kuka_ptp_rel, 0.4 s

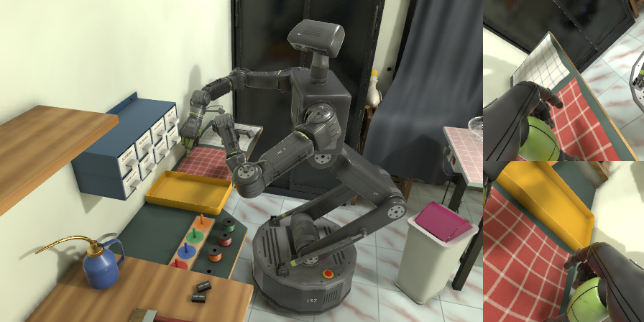R joints 79 36 -83 95 83 -54 -16, 519 -56 782, 12 -4 -99, 33 95 0, 53, tips 15 0 125, 15 93 125, 6 44 75, -10 40 66, -21 39 59. L joints 67 32 -71 116 88 -69 -35, 354 -3 784, 14 -3 -99, 33 94 1, 53, tips 15 0 125, 15 -93 126, 6 -43 75, -10 -40 66, -21 -39 60. Torso joints 264. Base. Camera 352 1298 1574, -3 -85 -53, -100 3 0

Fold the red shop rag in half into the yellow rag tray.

R: PTP_REL {A1 -5.54, A2 -0.76, A3 -1.08, A4 -4.23, A5 -2.04, A6 4.60, A7 -4.32}
R: GRIP(52.5)
L: PTP_REL {A1 -5.05, A2 -1.08, A3 -3.01, A4 -4.08, A5 -4.61, A6 3.80, A7 -4.30}
L: GRIP(53.3)
